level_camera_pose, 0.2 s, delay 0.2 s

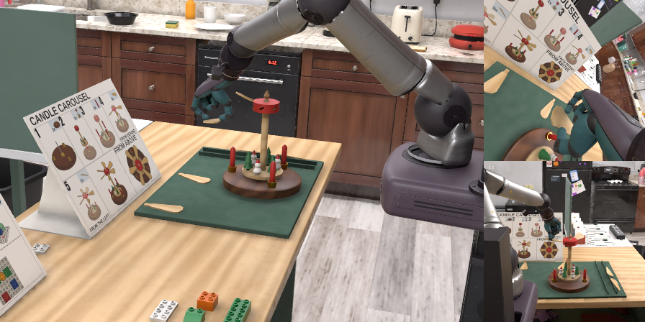R -47 490 1690, 21 97 15, -88 12 46, 18, tips 16 23 107, 17 68 108, 7 45 63, -11 43 56, -22 42 51. Base. Camera 689, 1 33 94, 100 -4 0
R488623673521597515412512546018t500500500i500500500m500500500r500500500l500500500 B500500500

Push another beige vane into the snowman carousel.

R503612655542590509413537533003t500510496i502488494l501499500
